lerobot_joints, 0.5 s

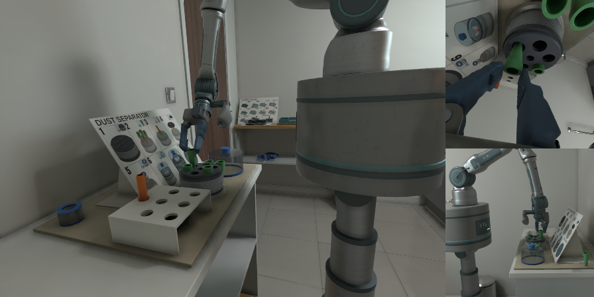R joints -10 57 111 61 45 -162, 434 225 1014, -29 58 -76, -90 -43 2, 31. Torso joints 451. Base. Camera -93 702 1177, 63 -74 -23, -77 -64 -6
{"j1.pos": -9.8, "j2.pos": 57.2, "j3.pos": 110.8, "j4.pos": 61.1, "j5.pos": 44.9, "j6.pos": -162.1, "grip.pos": 35, "t1.pos": 450.7, "forward.pos": 0.0, "left.pos": 0.0, "turn_left.pos": 0.0}

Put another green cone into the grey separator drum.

{"j1.pos": -9.9, "j2.pos": 62.7, "j3.pos": 108.1, "j4.pos": 63.9, "j5.pos": 43.4, "j6.pos": -165.7, "grip.pos": 27, "t1.pos": 450.7, "forward.pos": 0.0, "left.pos": 0.0, "turn_left.pos": 0.0}
